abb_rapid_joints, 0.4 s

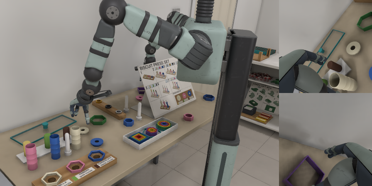R joints 112 64 13 96 35 32 5, 387 -547 70, 1 1 -100, 39 -92 -1, 81, tips 12 -10 103, 20 88 105, 5 88 105, -9 34 55. L joints 121 14 -3 109 -22 16 -46, 500 194 146, -1 -1 -100, -86 51 0, 81, tips 12 9 104, 20 -87 105, 5 -88 105, -8 -34 55. Torso joints 807. Base. Camera 65 1129 681, 18 -91 -38, -97 -22 5
T_ROB_R: MoveAbsJ [112.1,64.0,13.2,96.2,35.4,32.5,5.4], vmax, fine, tool0;
T_ROB_R: g_MoveTo 80.6;
T_ROB_R: Set_thumb [12.5,-9.6,103.3];
T_ROB_R: Set_index [20.2,88.0,104.7];
T_ROB_R: Set_middle [5.3,88.2,105.2];
T_ROB_R: Set_ring [-8.7,33.8,54.9];
T_ROB_L: MoveAbsJ [120.5,13.9,-2.9,109.2,-21.9,15.6,-45.8], vmax, fine, tool0;
T_ROB_L: g_MoveTo 80.6;
T_ROB_L: Set_thumb [12.4,9.3,103.6];
T_ROB_L: Set_index [19.8,-86.6,105.2];
T_ROB_L: Set_middle [5.1,-88.3,105.4];
T_ROB_L: Set_ring [-8.3,-33.9,55.2];
Set_torso [806.9];
Set_base [0.0,0.0,0.0];

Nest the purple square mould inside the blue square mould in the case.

T_ROB_R: MoveAbsJ [107.1,62.1,15.0,93.8,33.9,31.9,7.7], vmax, fine, tool0;
T_ROB_R: Set_thumb [12.6,-9.3,103.2];
T_ROB_R: Set_index [20.1,88.1,104.1];
T_ROB_R: Set_middle [5.3,88.4,105.1];
T_ROB_R: Set_ring [-8.8,33.8,55.0];
T_ROB_L: MoveAbsJ [120.6,13.9,-3.0,109.3,-22.0,15.7,-45.9], vmax, fine, tool0;
T_ROB_L: Set_thumb [12.5,9.5,103.8];
T_ROB_L: Set_index [19.9,-88.2,105.5];
T_ROB_L: Set_middle [5.1,-88.5,105.4];
T_ROB_L: Set_ring [-8.3,-33.7,55.4];
Set_base [-0.2,0.2,0.0];
